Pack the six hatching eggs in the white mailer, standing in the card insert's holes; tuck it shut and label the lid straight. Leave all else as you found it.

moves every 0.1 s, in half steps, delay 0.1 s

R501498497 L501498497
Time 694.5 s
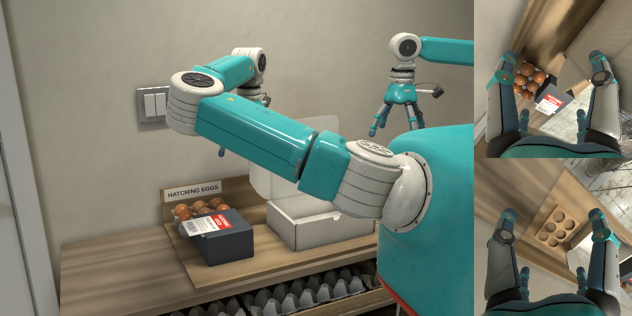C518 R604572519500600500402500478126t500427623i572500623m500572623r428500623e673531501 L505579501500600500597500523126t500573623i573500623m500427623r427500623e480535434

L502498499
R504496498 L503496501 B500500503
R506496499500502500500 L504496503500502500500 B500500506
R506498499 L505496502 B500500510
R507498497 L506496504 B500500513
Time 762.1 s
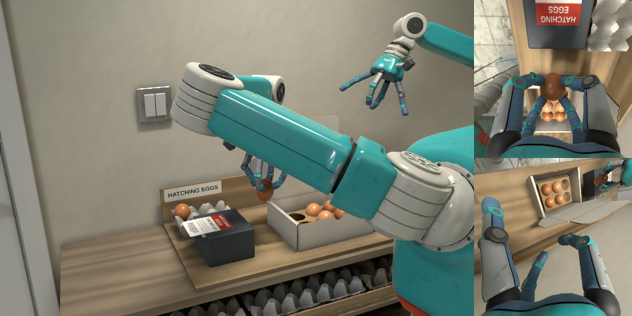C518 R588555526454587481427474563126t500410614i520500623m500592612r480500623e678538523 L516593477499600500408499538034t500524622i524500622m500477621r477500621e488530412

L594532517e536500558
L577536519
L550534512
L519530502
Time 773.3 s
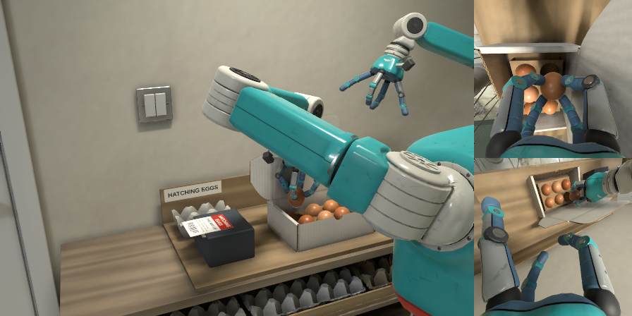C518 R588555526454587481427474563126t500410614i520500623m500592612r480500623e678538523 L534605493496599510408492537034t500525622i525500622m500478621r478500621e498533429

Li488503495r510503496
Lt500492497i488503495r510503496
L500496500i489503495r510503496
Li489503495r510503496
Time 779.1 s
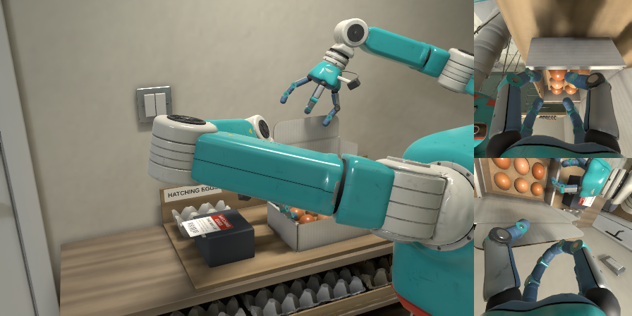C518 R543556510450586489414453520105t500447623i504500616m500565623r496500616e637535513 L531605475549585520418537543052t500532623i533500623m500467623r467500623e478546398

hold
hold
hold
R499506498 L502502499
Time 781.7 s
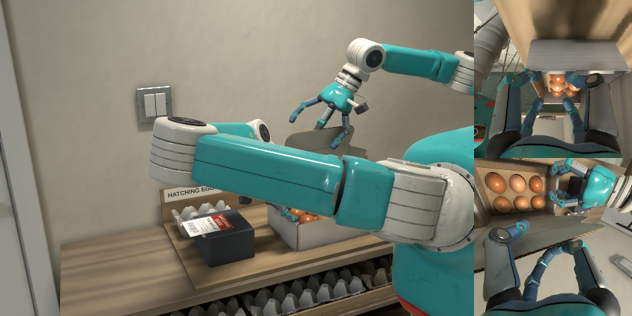C518 R547568499447585500421451537105t500447623i504500615m500565623r496500616e643537516 L531607475549585520418537542051t500532623i533500623m500467623r467500623e478547399

R507524481502534508500i488500491
R504530485502536510500
R502536490502532510500
R502536495502526510500
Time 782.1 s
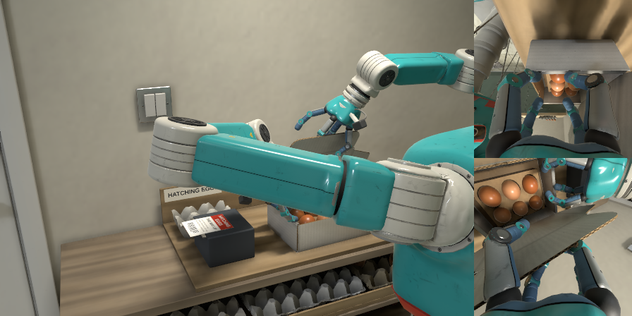C518 R548574496443581515437445555105t500447623i504500615m500565623r496500616e645536516 L531607475549585520418537543051t500532623i533500623m500467623r467500623e478547399

R502526499501516506500
R501512502 Lt500506501
R499486503500490496500 Li503500500
R497462504498476490500 L502502499
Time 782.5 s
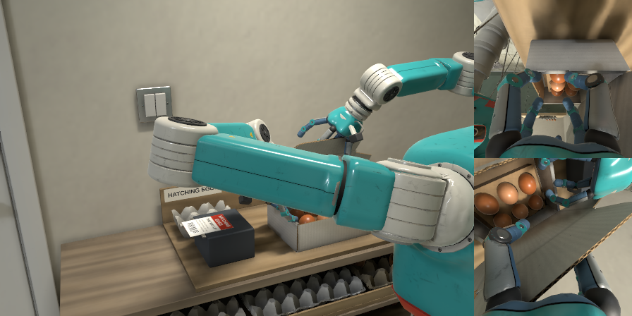C518 R548578496442579521444443560105t500447623i504500615m500565623r496500616e644537517 L531607475549585520418537543052t500532623i533500623m500467623r467500623e478547399

R498448505498468490500 L499488498
R498446505498466490500 L496474497
R498444505500466491500e499482494 L486460493t500501500i499500500
R499444503501470493500 L473454486t500497499
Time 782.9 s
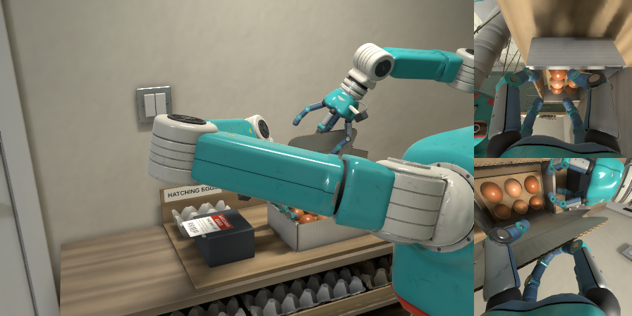C518 R548568497445584506427449546105t500447623i504500615m500565623r496500616e645535516 L530604474549585520418538543057t500537624i535500623m500467623r467500623e478546398

R500454500500478496500 L473462486t500496499i498500500
R502472499499486498500 L482474491
R500484500500492500500 L494486496t500498500
hold
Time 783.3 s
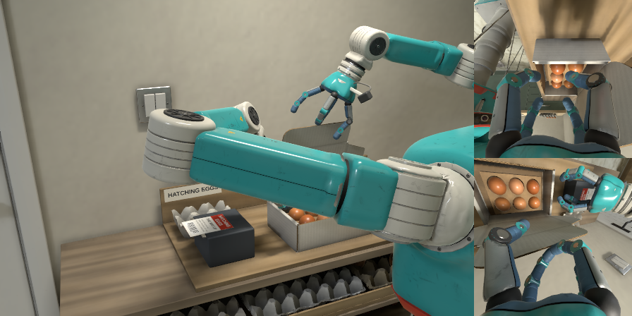C518 R547560497447585497420451534105t500447623i504500615m500565623r496500616e644533515 L525597472549585520418538542053t500534623i533500623m500467623r467500623e478543393

R501498497
hold
hold
hold
R504484494 L507506501
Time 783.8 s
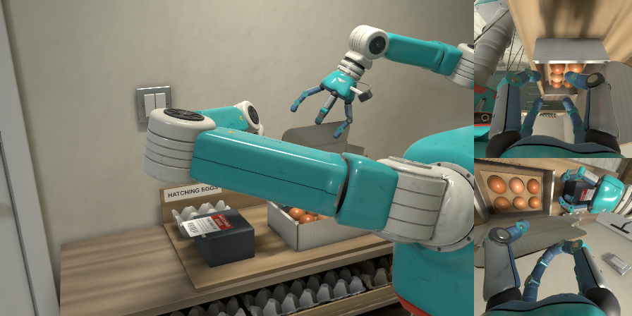C518 R547560497448585497419451533105t500447623i504500615m500565623r496500616e643533515 L525597472549585520418538543052t500533623i533500623m500467623r467500623e478543393

R506472490500502500500 L515516504
R506474488500506500500 L520524506
R501488488500510500500 L523528507
R498504496 L519524507
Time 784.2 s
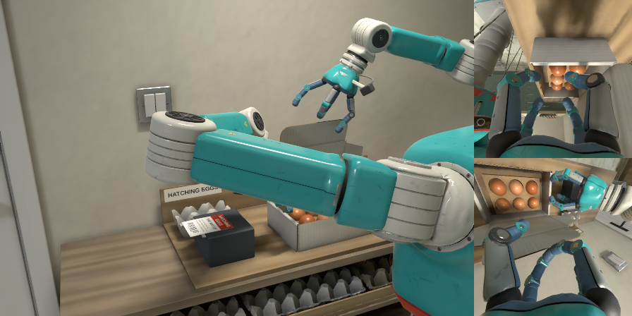C518 R548556495448585499420451536105t500447623i504500615m500565623r496500616e644530514 L529601474549585520418538543052t500533623i533500623m500467623r467500623e478544396

R498514501 L513518505
R499512503 L507508501
R500504500
hold
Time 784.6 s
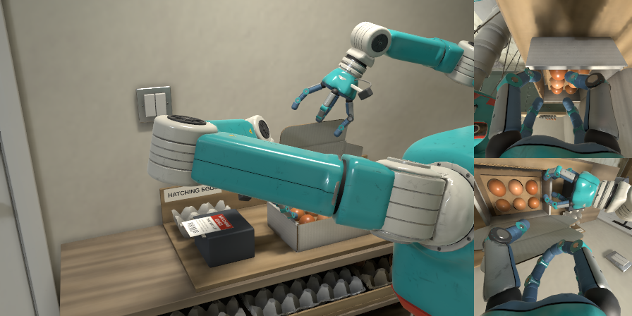C518 R548558496448585500421451538105t500447623i504500615m500565623r496500616e643531514 L531605475549585520418538543052t500533623i533500623m500467623r467500623e478546398

hold
hold
R500506500501502502500 L502504499
R498512501 L502510499
R499512503 L502512499
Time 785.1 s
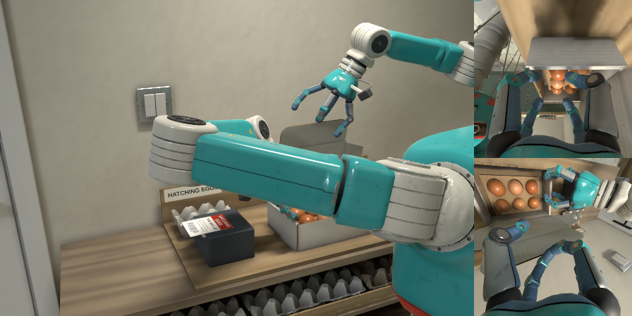C518 R548559496447585500421451538105t500447623i504500615m500565623r496500616e643531514 L531605475549585520418538543052t500533623i533500623m500467623r467500623e478546398

R500512500r513500489 L502508499499498503500
R498512501i487500491r513500489 L500504500
L499504498500500500500
L499504498
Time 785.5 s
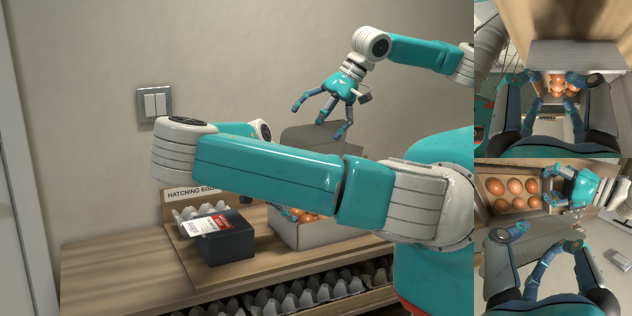C518 R548560496446584501422450538105t500447623i505500616m500565623r497500615e644532515 L531607475548585521417537542052t500532623i533500623m500467623r467500623e478547399

R498510501
hold
Lt500502501
R498510501
R499512498498506501500
R502514495499512503500
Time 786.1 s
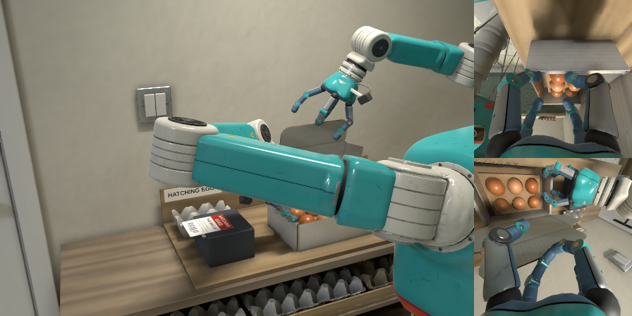C518 R548560496447585501422450538105t500447623i505500616m500565623r498500614e644532515 L531607475548585521417536542051t500532623i532500623m500467623r467500623e478547399

R504516489499518503500 Li501500501
R506520488498524505500e508488498 Lt500503501
R506524490498522505500e509492500
R505528496499518503500 Li502500501
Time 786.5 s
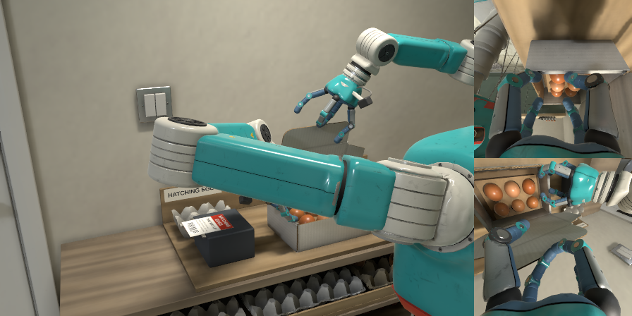C518 R548561494444583509429447547105t500447623i506500616m500565623r498500614e645530514 L531607475548585521417536542051t500532623i532500623m500467623r467500623e478547399

R503532501499516503500 Lt500503500
R501538502499514503500 L500504500t500503500
R501544506499514503500
R498550510499512503500
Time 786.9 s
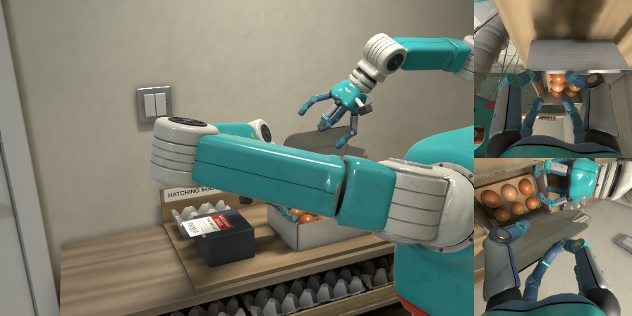C518 R549564492442580516438444555105t500447623i507500617m500565623r500500613e645528514 L531607474548585521417536543052t500533623i532500623m500467623r467500623e478547399

R495548518498506501500 Li503500500
R495540518r511500490 Lt500503501
R495540513499504503500r512500490
R495538509502510504500
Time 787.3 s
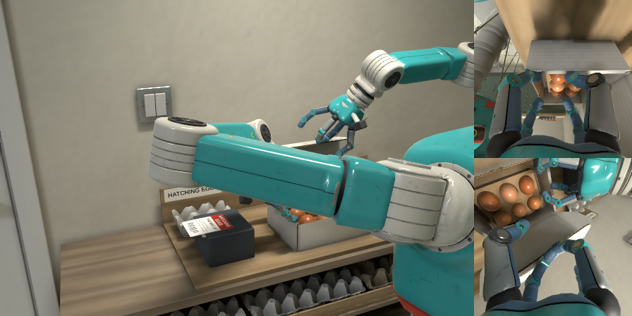C518 R549573494443580519441444558105t500447623i506500616m500565623r499500614e644533515 L531607475548585521417537542052t500532623i532500623m500467623r467500623e478547399

R498526505501508502500r512500489
R500512504500502500500 Lt500504501i503500501
R500486504498488496500r513500489
R498462505498476490500 L500500500
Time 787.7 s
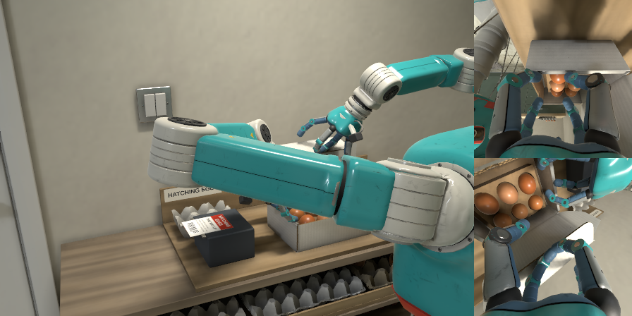C518 R548578496442579522444443560105t500447623i506500616m500565623r499500614e644535516 L531607475548585521417537542051t500532623i532500623m500467623r467500623e478547399

R497450508498470490500 L499488498i504500501
R497450508498466490500 L496474497t500504501
R498450505498468492500e497486495 L486460493t500500501i500500499
R499448503499472494500 L474456488t500498500i498500500
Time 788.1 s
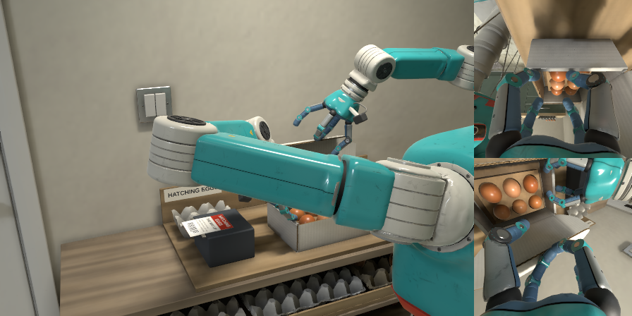C518 R548569497445583508429448548105t500447623i506500616m500565623r498500614e645534516 L531605474548585520417537542055t500535624i535500624m500467623r467500623e478546398

R498454501500478496500 L475462485t500497499
R499472498501484497500 L482474491i498500500
R502486499 L492486497
L499494498
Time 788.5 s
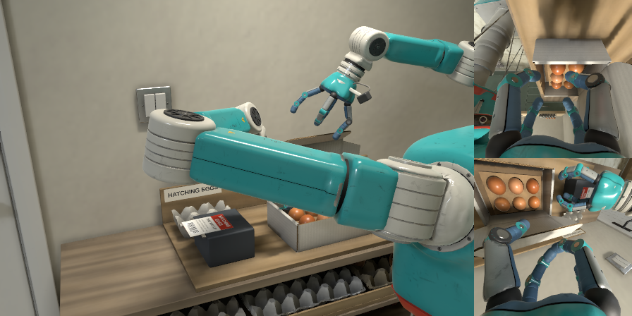C518 R547560497448585498420451535105t500447623i506500616m500565623r498500614e644531514 L526597472548585521417537542052t500533623i533500624m500467623r467500623e478543393

hold
hold
Ri497500502r505500501
Ri510500506r486500508
Ri511500505r485500508
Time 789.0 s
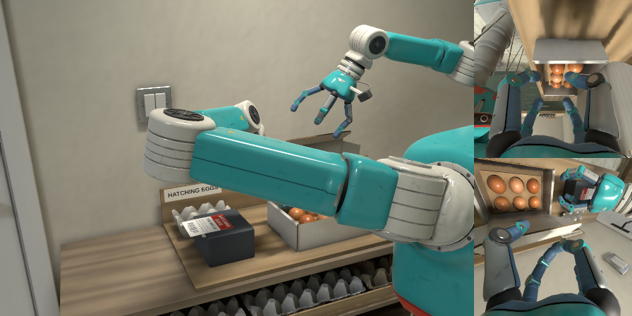C518 R547560497447585498420451534105t500447623i507500619m500565623r498500616e644531514 L525597472548585520417537542052t500533623i533500623m500467623r467500623e478543393

Ri510500503
Rr492500503
Rr496500501
hold
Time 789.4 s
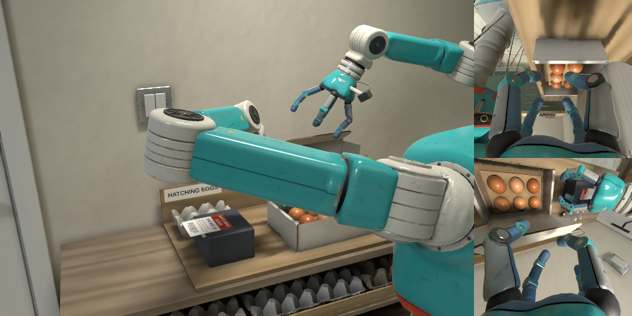C518 R547560497447585498420451534105t500447623i517500623m500565623r483500623e644531514 L525597472548585520417537542052t500533623i533500623m500467623r467500623e478543393

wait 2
Lt500521500i490500501m500483501r509500501
Lt500526500m500482501
Lt500523500i490500500m500482501r510500501
R501496497 Lt500513500i491500499m500487500r509500499
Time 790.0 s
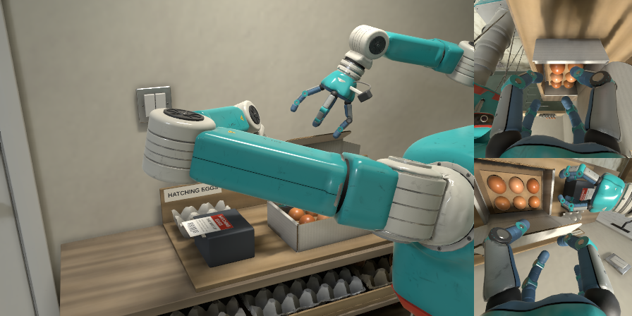C518 R547560497447585498420451534105t500447623i518500623m500565623r482500623e644531514 L525597472548585520417537542079t500548624i527500624m500457624r472500624e478543393

Lm500490500r507500499
Lt500502500m500492500
Lm500493500
Lm500494500
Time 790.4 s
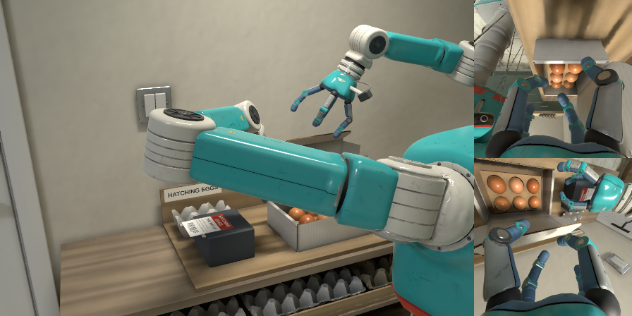C518 R547560497447585498420451534105t500447623i518500623m500565623r482500623e644531514 L525597472548585520417537542105t500561624i519500623m500443625r481500623e478543393

Lm500494500
Lm500494500
Lm500494499
Lm500493499
R502498499 L499496498m500494499
R516498501 L498490496503506501500m500496499
R533498504499500503500 L496480495508512503500
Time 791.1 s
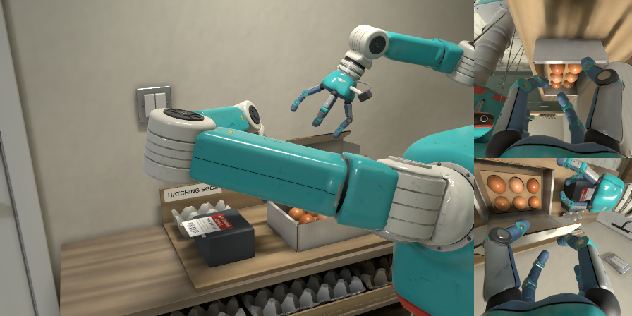C518 R547560497447585498420451534105t500447623i518500623m500565623r482500623e644531514 L525597472548585520417537542119t500561624i518500623m500429624r482500623e478543393

R553496510496500506500 L493470494516518506500
R568494517494498507500 L490464494520524508500
R575496533493498508500 L490462494522528509500
R573502547492498511500 L489462496524530509500
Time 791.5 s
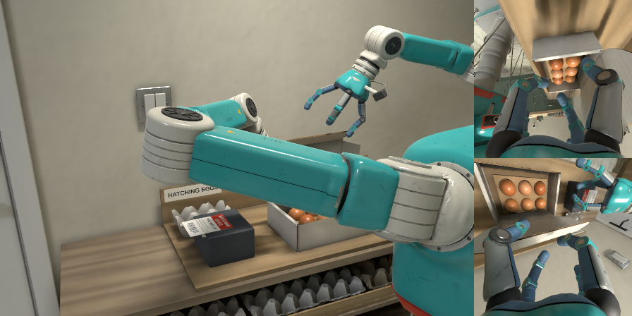C518 R558560500444583496421449535105t500447623i518500623m500565623r482500623e655533519 L524591471548585522422529556120t500561624i518500623m500427623r482500623e478542391

R565516558492500511500e586534519 L489468496521528508500
R553530561492500511500e578542514 L488470497521528508500
R542538551494498510500e562546510 L487472502524530509500
R533542537494498507500e549540505 L488476503524530509500
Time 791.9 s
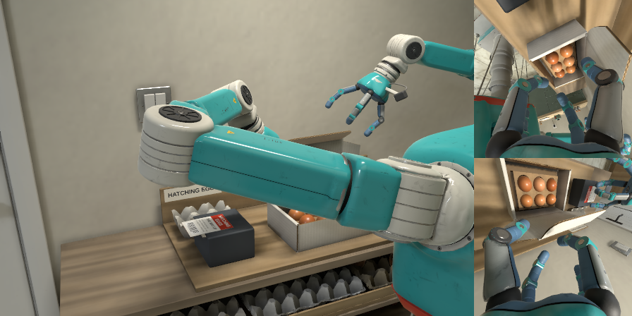C518 R572563512438578490426445538105t500447623i518500623m500565623r482500623e674541524 L521584471548584526436513576120t500561624i518500623m500427623r482500623e478541387

R524534526496500506500 L489478505524528509500
R514522515497500504500 L489480505524528509500
R507508506 L491480509524530509500e500498500
R503502501 L490482511522530509500
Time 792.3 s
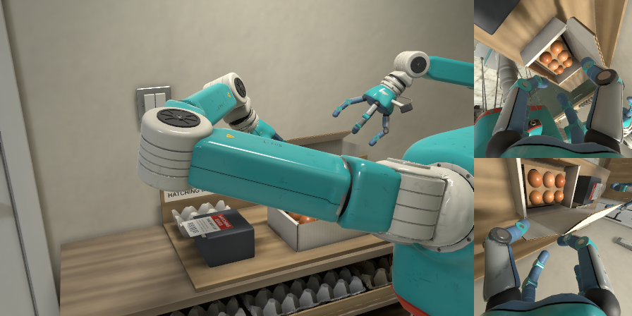C518 R577571519434574487428443539105t500447623i518500623m500565623r482500623e682548525 L518580473549582531454494589120t500561624i518500623m500427623r482500623e477542386

L490484516522528509500
L491486518524530509500
L492488520524530509500
L490490520524528509500
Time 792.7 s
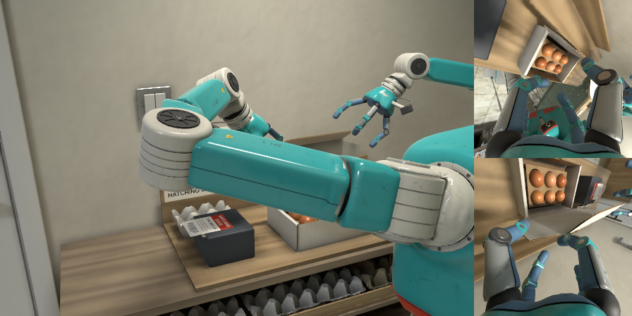C518 R577572519434574487428443539105t500447623i518500623m500565623r482500623e683548525 L516577476550580534477475594120t500561624i518500623m500427623r482500623e477543388

L489490523522528509500
L489490528524530509500
L490490531524530509500
L490492531522528509500
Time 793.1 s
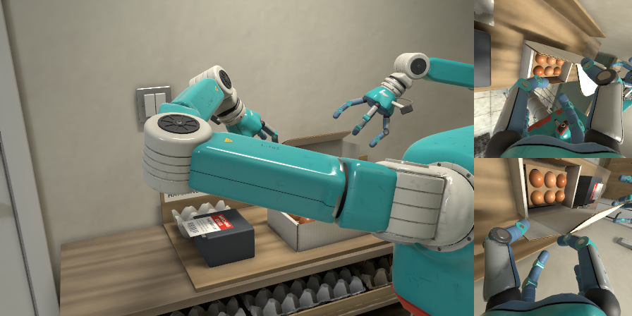C518 R577572519434574487428443539105t500447623i518500623m500565623r482500623e683548525 L514575481552577536497460592120t500561624i518500623m500427623r482500623e477545392

L490492531521526508500
L491492528520524506500
L494494520516518506500
L496496511509512505500
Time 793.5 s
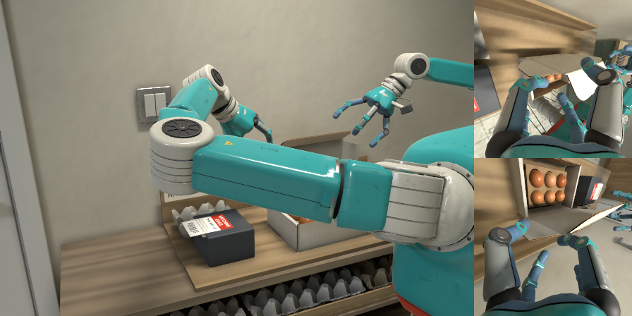C518 R577572519434574487428443539105t500447623i518500623m500565623r482500623e683548525 L511574488556575537518446582120t500561624i518500623m500427623r482500623e478548399

L498496505504506503500
hold
hold
hold
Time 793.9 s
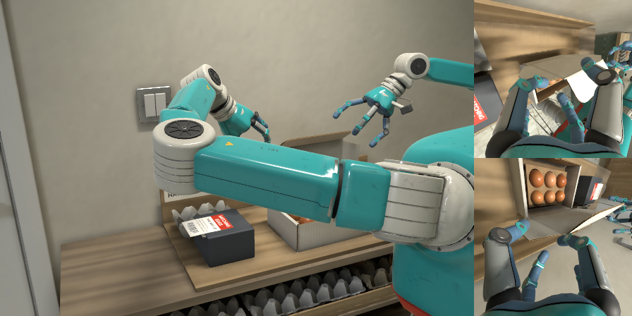C518 R577572519434574487428443539105t500447623i518500623m500565623r482500623e683548525 L510574491556574537526442577120t500561624i518500623m500427623r482500623e479549401

R499514498498502501500 L498516501502498499500
R498534501495504503500 L497534504
R498546501 L497546504499498498500
R499546503496506500500 L500546504497496499500
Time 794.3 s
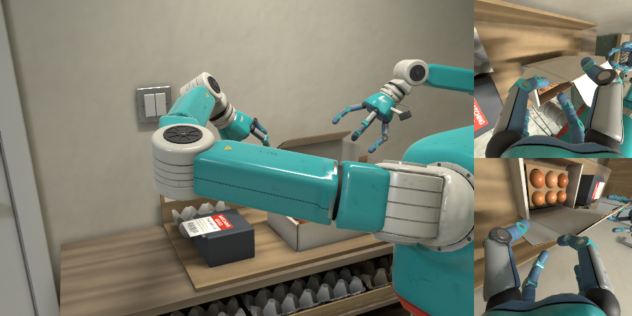C518 R577577519433573487429443542105t500447623i518500623m500565623r482500623e683551525 L510579492556573538525441577120t500561624i518500623m500427623r482500623e478551401

R498528501491514495500 L501530502492488497500
R498510496486522493500 L502512499486478493500
R500500496483528492500 L504502498481472493500
R500500496480530492500 L505498497481470493500
